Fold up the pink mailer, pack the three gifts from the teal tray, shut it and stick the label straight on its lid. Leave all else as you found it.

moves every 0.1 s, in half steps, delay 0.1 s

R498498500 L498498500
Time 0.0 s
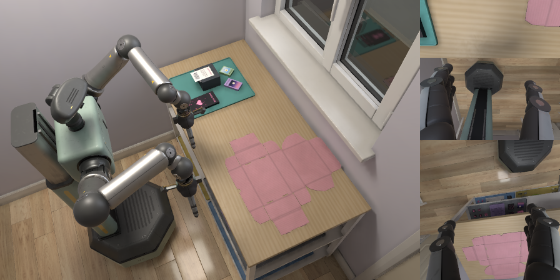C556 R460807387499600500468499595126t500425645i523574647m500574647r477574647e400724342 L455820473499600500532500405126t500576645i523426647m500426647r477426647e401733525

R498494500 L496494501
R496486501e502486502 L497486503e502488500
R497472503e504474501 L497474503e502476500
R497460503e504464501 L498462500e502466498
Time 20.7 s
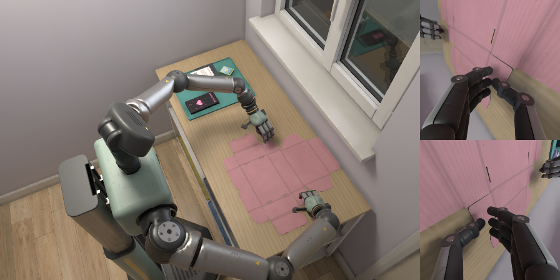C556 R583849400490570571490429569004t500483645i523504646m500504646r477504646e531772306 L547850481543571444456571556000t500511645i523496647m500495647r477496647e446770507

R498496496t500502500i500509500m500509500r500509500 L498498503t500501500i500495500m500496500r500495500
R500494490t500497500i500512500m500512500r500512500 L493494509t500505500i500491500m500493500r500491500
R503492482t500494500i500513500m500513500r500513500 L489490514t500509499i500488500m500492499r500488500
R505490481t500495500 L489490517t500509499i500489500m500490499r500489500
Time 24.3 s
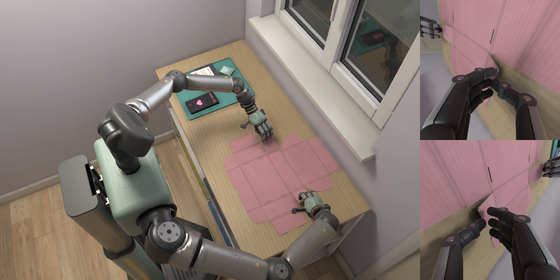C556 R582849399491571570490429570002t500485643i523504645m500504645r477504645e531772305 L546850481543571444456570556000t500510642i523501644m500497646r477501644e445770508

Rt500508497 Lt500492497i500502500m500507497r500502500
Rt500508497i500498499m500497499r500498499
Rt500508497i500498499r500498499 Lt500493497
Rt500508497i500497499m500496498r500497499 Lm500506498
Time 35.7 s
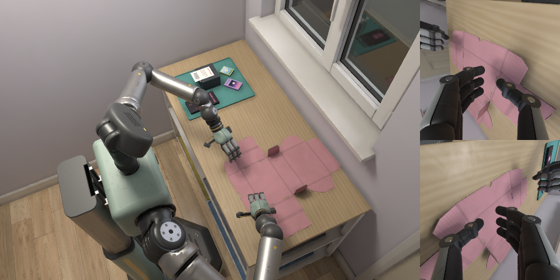C556 R526837391495575566486434574023t500479645i523520646m500519646r477520647e516769272 L505838450537577448456564563023t500521645i523481646m500480647r477481646e413765519

R485500503456496459500 L578502494543516526500t500512500i500488500m500488500r500488500
R480498503456494459500 L576508470537512521500t500513500i500488500m500488500r500488500
R478498503458494460500e571462653 L574510456533510516500t500513500i500488500m500488500r500488500e653464416
R479498504463496463500e563436670 L565518452530510513500t500513500i500488500m500488500r500488500e634450409
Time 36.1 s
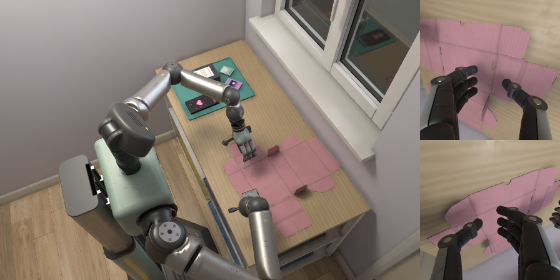C556 R524838391517590540469466589026t500477645i523521646m500521646r477521647e528768291 L521839452515595471455533583048t500533645i523468646m500467647r477468646e447760509

R486498505466498466500e545404684 L554522456524508511500t500513500i500488500m500488500r500488500e611450412
R489498501472498474500e522400661 L543534455524508511500t500512500i500489500m500489500r500489500e597464401
R497496498484500485500e504438589 L534548446527510511500i500492500r500492500e597474381
R498500496495500496500 L523546447523508510500e574486388
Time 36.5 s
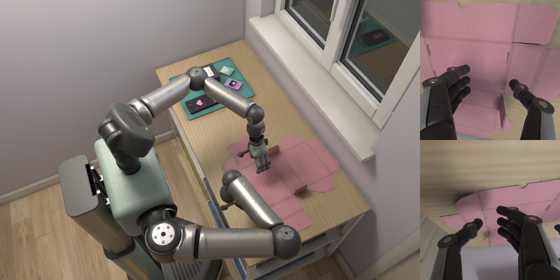C556 R522838392539590519461497592026t500477645i523521646m500521646r477521647e537750327 L533844442504599490459511590076t500547645i523454647m500454647r477454647e472750488

L512524469
L502504494503500500500
hold
hold
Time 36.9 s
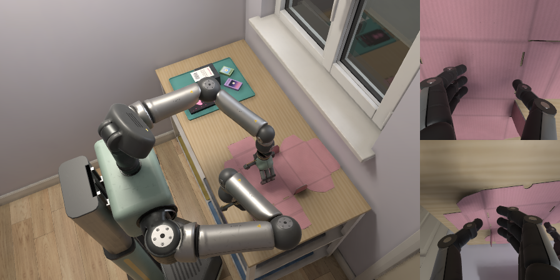C556 R522838391540590518461499592026t500477645i523521646m500521646r477521647e537748329 L537851435499600500462500592084t500552645i523450647m500450647r477450647e482749474

hold
hold
L500500497
hold
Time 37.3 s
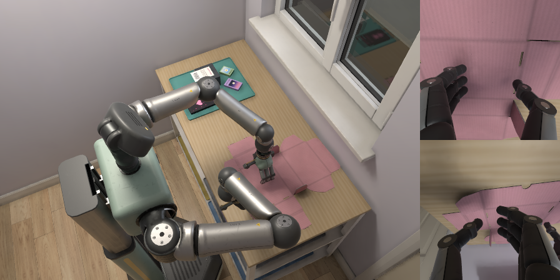C556 R522838391540590517461499592026t500477645i523521646m500521646r477521647e537748330 L537851436499600500462500592085t500552645i523450647m500450647r477450647e482749475

L497500500
hold
hold
R506500489508500509500t500501500i500499500r500499500e502492438 L489478507492496494500t500496500i500501500m500501500r500501500
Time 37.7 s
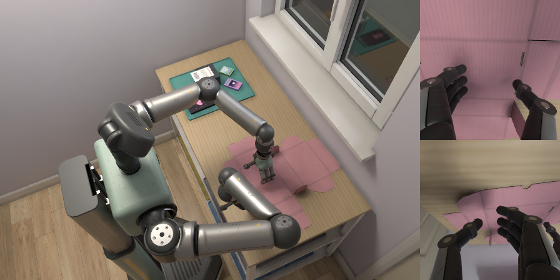C556 R522838391540590517461499592026t500477645i523521646m500521646r477521647e537748330 L537851436499600500462500592085t500552645i523450647m500450647r477450647e482749474

R514498478517502518500t500504500i500496500m500496500r500495500e497498376 L482456514483492489500t500492500i500505500m500504500r500505500
R518496473520502520500e484514351 L477448517478490486500t500493500
R519496472521500522500t500504500i500496500r500495500e468522349 L471452518477490487500t500497500i500505500m500505500r500505500
R521498473521500522500t500504500i500496500m500496500r500495500e461518361 L466464522477492487500i500505500m500505500r500505500
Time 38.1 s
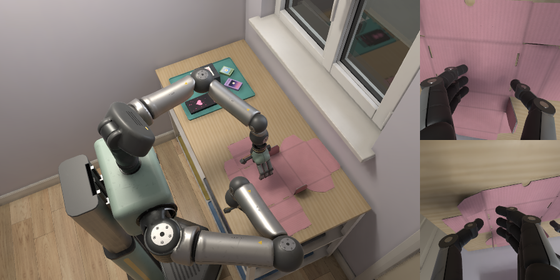C556 R524838388531592526463487592021t500480645i523518646m500518646r477518647e536748309 L534844438507599490458512590077t500547645i523453647m500452647r477453647e474746487

R520498475521500522500t500504500i500496500m500496500r500495500 L460474525477492487500i500505500m500505500r500505500
R520496477521500522500t500504500i500496500m500496500r500495500 L456480527477490487500t500499500i500505500m500505500r500505500
R518496476521500522500t500504500i500496500m500496500r500496500 L451488528479490488500t500497500i500505500m500505500r500505500
R520496475523500520500t500504500i500496500m500496500 L448492528478490486500t500496500i500505500m500505500r500505500
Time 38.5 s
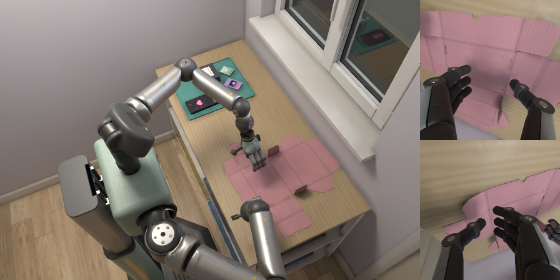C556 R529838383516590540467467588013t500484645i523514646m500514646r477512647e527751283 L526838443517595474454531583071t500546645i523458647m500458647r477458647e456748504

R519498472523500520500t500502500i500499500m500499500r500499500 L447492530478490486500t500495500i500505500m500505500r500505500
R520498475520500520500t500504498i500498499m500498499r500497499 L445494528477492487500t500495500i500505500m500505500r500505500
R520500475520502520500t500500501i500499500m500499500r500499500 L448492528477492487500t500495500i500505500m500505500r500505500
R518502476520502520500t500501500m500500501 L448494528477490487500t500495500i500505500m500505500r500505500
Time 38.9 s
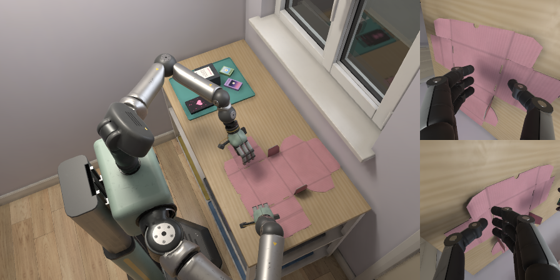C556 R533837378503584554473449582007t500487644i523511646m500511646r477510647e517753269 L515836448529587461452549573061t500542645i523464647m500463647r477464647e434753516

R517504475518500519500t500505498i500497499m500498499r500497499 L449494526477490487500t500495500i500505500m500505500r500505500
R516506477518500516500t500500501i500500501m500500501r500501500 L452498526481492488500t500495500i500505500m500505500r500505500
R513510477515500514500t500501500i500499500m500499500r500499500 L455504526483494489500t500495500i500505500m500505500r500505500
R512518479511500511500t500504498i500498499m500497499r500498499 L461516521486494492500t500495500i500505500m500505500r500505500
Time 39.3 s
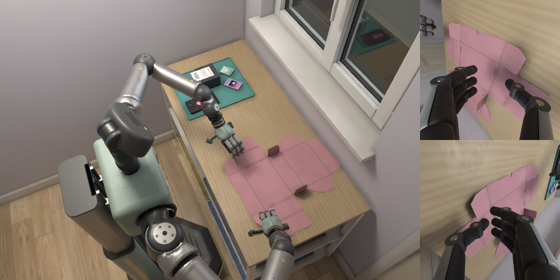C556 R537838373492575565482434573003t500490644i523509646m500510646r477508646e511754263 L505835454540577451452564561051t500537645i523469647m500469647r477469647e411755520

R508524483508500509500t500499500i500499500m500499500r500501500 L468528518489496494500t500495500i500505500m500506500r500505500
R504530488t500499501i500500501 L475538516t500495500i500505500m500506500r500505500
R502534491i500501501r500502501 L479544514t500495500i500505500m500506500r500505500
R501532493t500499501 L484546511t500495500i500505500m500506500r500505500
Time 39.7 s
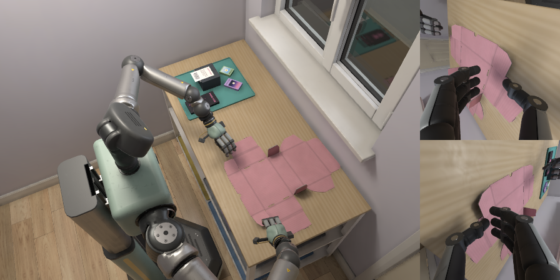C556 R539843369487570570487429569002t500490644i523509646m500509646r477508646e510756263 L498840459545571446454570554039t500532645i523475647m500475647r477475647e400757520

R499528494 L487544507t500495500i500505500m500506500r500505500e506510499
R496522499 L490536503t500495500i500505500m500506500r500505500e510506500
R496520502e510504510 L496530499t500495500i500505500m500506500r500505500
R498516503 L498526496t500495500i500505500m500506500r500505500
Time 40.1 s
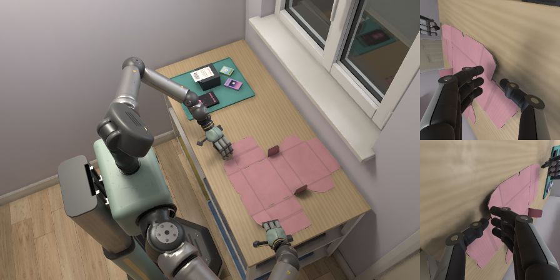C556 R539849368487570570487429569004t500488645i523509647m500510647r477509647e511758264 L495850460545571446454570554027t500527645i523480647m500482647r477480647e400759520

R498514503 L499522494t500495500i500505500m500506500r500505500
R496508502 Lt500495500i500505500m500506500r500505500
R497502500 L498502499t500495500i500505500r500505500
Lt500495500i500505500r500505500
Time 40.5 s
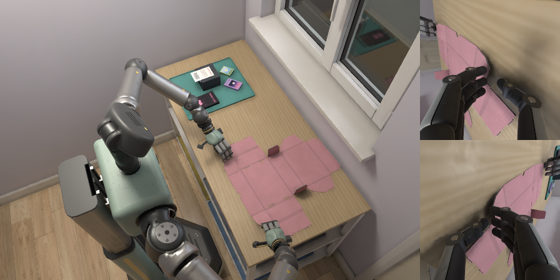C556 R539853369487570570487429569004t500488645i523509647m500510647r477509647e512759265 L495855460545571446454570554014t500521645i523487647m500489647r477487647e402761520

Lt500495500i500503500r500503500
Lt500495500
Lt500495500
R499498502t500503500i500497500m500497500r500497500 L500496497t500495500i500504500m500503500r500504500
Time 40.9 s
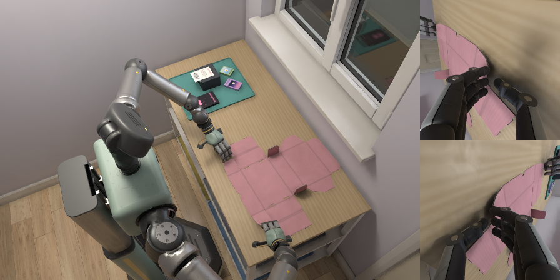C556 R539853369487570570487429569004t500488645i523509647m500510647r477509647e512759265 L495855460545571446454570554007t500515645i523490647m500491647r477490647e402761520

R498500506t500505500i500495500m500495500r500495500 L501490496t500495500i500505500m500505500r500505500
R497500508r500495500 L501488496t500495500i500505500r500505500
Rt500501500i500499500m500499500r500499500 L500492497t500495500
Rt500506497i500497498m500496498r500497498 Lt500495500
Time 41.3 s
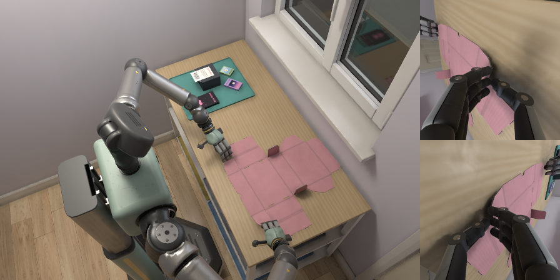C556 R539853370487570570487429569000t500492645i523505647m500507647r477505647e513760266 L495853459545571446454570554000t500510645i523494647m500494647r477494647e402761520

Rt500506498i500497499r500497499 Lt500496498i500503499m500504498r500503499
Rt500511495i500494498m500493497r500495498 Lt500495498i500503499r500503499
Rt500506498i500498500m500495499r500498500 Lt500497498i500502499m500504498r500502499
Rt500502499i500501500m500497499r500501500
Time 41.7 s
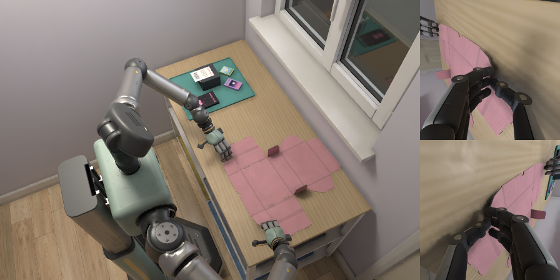C556 R539853370487570570487429569000t500494644i523501645m500507647r477502645e513760266 L495853459545571446454570554000t500508645i523497646m500494647r477497646e402760520

Ri500502501m500496499
Lt500497499
R496500502 L500502497
R495502506 L502508494
R494502511 L502510491
R493500512t500502499 L504506488500498500500
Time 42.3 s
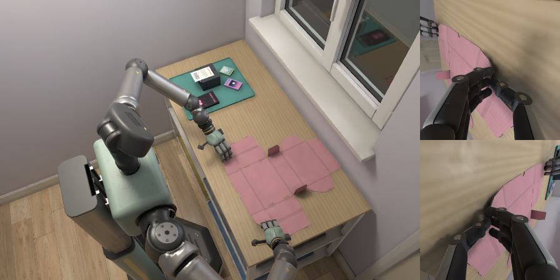C556 R538853371487570570487429569000t500493644i523503646m500508647r477504646e513760266 L496854458545571446454570554000t500508645i523498646m500494647r477498646e403761520

R492496514r500499500 L504498488i500501500m500505499r500501500
R491490511 L503488487t500495498m500506498r500501500
R490482513 L505480484i500502500
R491474515 L506472479t500494498i500501500m500505498
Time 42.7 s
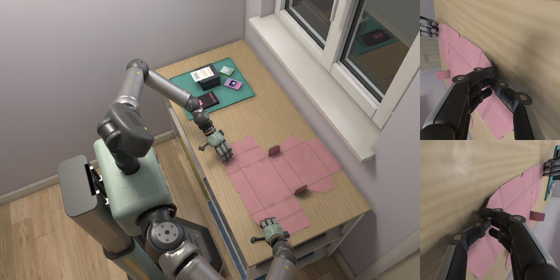C556 R537852373487571570487429569000t500493645i523498644m500507647r477503646e514760267 L497853456545571447453570554000t500509645i523498646m500495647r477499646e404761520

R490472520t500508497i500501500m500494498r500498500 L508466476t500493497i500501499
R485472526t500513494i500496498m500491496r500495498 L510468470t500493497i500501499m500506497r500501499
R484476531t500515493i500494497m500490496r500494498 L513474467t500492497
R482480534t500512494m500491496r500496498 L514482465t500493497i500501499m500507497r500502499
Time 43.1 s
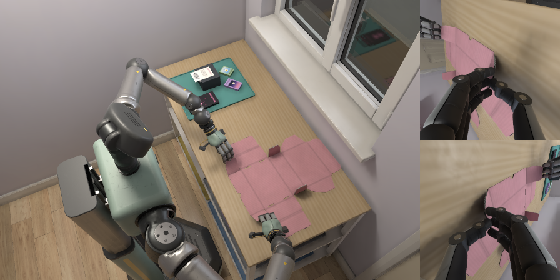C556 R536846377488571570486429569000t500495643i523501645m500508647r477500645e514758266 L498846452546571447453570554000t500506644i523500645m500493648r477499645e404760520

R484488531 L512488471i500502500m500508497
R487498520m500489495 Lt500500501i500499501m500507498r500500501
Li500499501
Lm500508497
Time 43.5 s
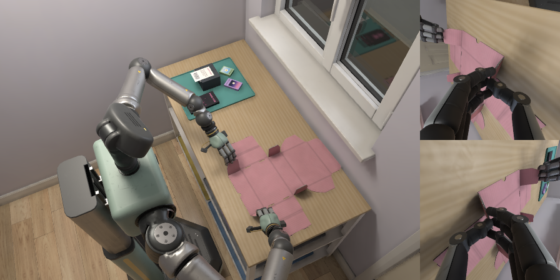C556 R534842380487570570487429569000t500497642i523502645m500509648r477497643e515758268 L500844448545571446453570554000t500503642i523500645m500492648r477500645e407760520

hold
Ri500494498m500489496 L500504497
R493506509t500504498i500497499m500495498 L502500497500502500500m500504499
R489500517500502500500t500499500i500499500m500499500 L509496495m500500501
